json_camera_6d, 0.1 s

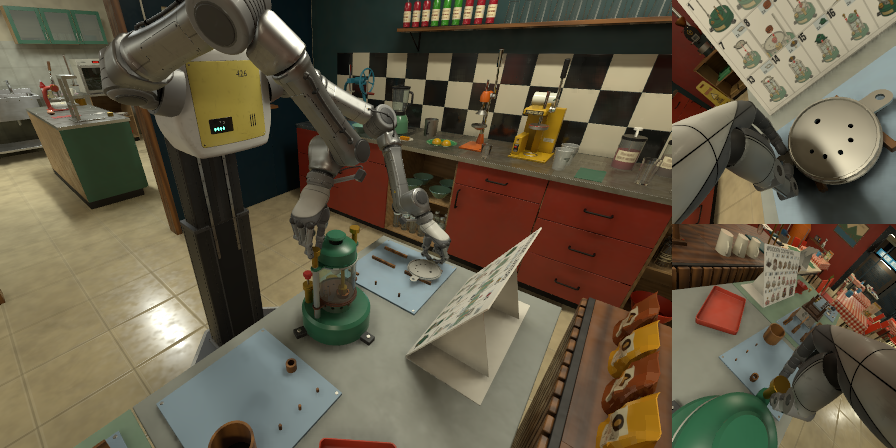R -50 60 749, 1 87 49, -45 44 -78, 11, tips 15 32 134, 16 69 136, 7 49 68, -11 47 60. L 354 134 1153, 1 88 48, -75 -31 59, 7, tips 17 -35 122, 18 -66 124, 7 -49 68, -11 -47 60. Base. Camera 700, 0 -88 -48
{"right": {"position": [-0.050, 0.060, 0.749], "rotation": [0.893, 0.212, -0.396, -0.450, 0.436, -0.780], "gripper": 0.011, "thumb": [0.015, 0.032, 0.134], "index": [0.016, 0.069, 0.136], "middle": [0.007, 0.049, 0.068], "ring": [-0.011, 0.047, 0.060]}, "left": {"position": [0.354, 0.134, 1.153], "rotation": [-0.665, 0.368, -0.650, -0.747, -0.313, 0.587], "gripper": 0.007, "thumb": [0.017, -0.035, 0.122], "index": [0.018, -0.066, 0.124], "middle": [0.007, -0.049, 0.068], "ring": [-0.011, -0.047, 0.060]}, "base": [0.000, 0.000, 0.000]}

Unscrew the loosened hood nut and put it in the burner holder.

{"right": {"position": [-0.050, 0.060, 0.750], "rotation": [0.881, 0.225, -0.416, -0.473, 0.430, -0.769], "gripper": 0.000, "thumb": [0.015, 0.041, 0.132], "index": [0.017, 0.060, 0.134], "middle": [0.007, 0.049, 0.068], "ring": [-0.011, 0.047, 0.060]}, "left": {"position": [0.354, 0.135, 1.154], "rotation": [-0.665, 0.368, -0.650, -0.747, -0.314, 0.586], "gripper": 0.000, "thumb": [0.017, -0.039, 0.121], "index": [0.018, -0.063, 0.123], "middle": [0.007, -0.049, 0.068], "ring": [-0.011, -0.047, 0.061]}, "base": [0.000, 0.000, 0.000]}
